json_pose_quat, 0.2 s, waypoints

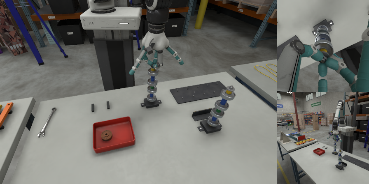R 454 300 240, 0 -1 -100, -92 -38 0, 10, tips 0 -12 134, 111 -36 131, 8 11 134, -8 11 134, -112 -37 129. Base. Camera 999 274 575, -74 -6 -67, -7 100 -1
{"arm": {"position": [0.454, 0.300, 0.240], "rotation": [0.003, 0.832, -0.555, 0.000], "gripper": 0.010, "thumb": [0.000, -0.012, 0.134], "index": [0.111, -0.036, 0.131], "middle": [0.008, 0.011, 0.134], "ring": [-0.008, 0.011, 0.134], "little": [-0.112, -0.037, 0.129]}, "base": [0.000, 0.000, 0.000]}

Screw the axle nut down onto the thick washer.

{"arm": {"gripper": 0.000, "thumb": [0.000, -0.008, 0.129], "index": [0.110, -0.036, 0.132], "middle": [0.005, 0.008, 0.130], "ring": [-0.005, 0.008, 0.130], "little": [-0.109, -0.036, 0.132]}}
